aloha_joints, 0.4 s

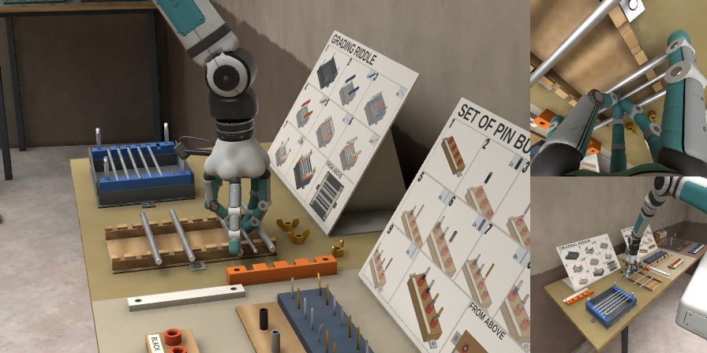R joints 29 65 81 1 32 -24, 593 -296 31, 4 -1 -100, 99 -12 4, 4, tips 0 -9 146, 98 -33 140, 6 8 146, -7 8 146, -100 -33 139. Torso joints 861. Base. Camera 146 -1547 578, 34 88 -33, 93 -37 -1
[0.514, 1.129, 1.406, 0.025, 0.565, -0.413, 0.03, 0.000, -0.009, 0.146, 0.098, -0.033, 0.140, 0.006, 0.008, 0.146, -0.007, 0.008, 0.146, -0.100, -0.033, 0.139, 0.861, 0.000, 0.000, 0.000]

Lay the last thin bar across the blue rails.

[0.513, 1.098, 1.426, 0.026, 0.574, -0.412, 0.00, 0.000, -0.002, 0.143, 0.093, -0.031, 0.143, 0.002, 0.003, 0.142, -0.002, 0.003, 0.143, -0.091, -0.030, 0.144, 0.861, 0.000, 0.000, 0.000]
